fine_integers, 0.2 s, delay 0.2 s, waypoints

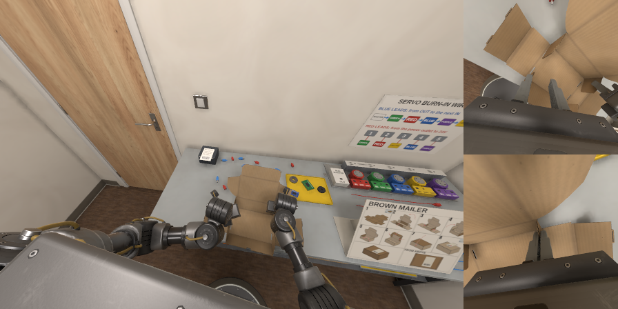R 518 -108 869, 28 1 -96, 3 -100 0, 2. L 405 105 946, 33 -6 -94, 45 -87 21, 34. Base. Camera 126 21 1641, 68 18 -71, 26 -97 0
51829,-10843,86877,-31088,-420,-4404,218,40462,10545,94613,28697,7360,4568,3418,0,0,0

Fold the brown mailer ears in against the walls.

49569,-10886,86028,-29736,-377,-9852,20,37262,10913,95834,25154,13492,2137,3418,-1,1,11
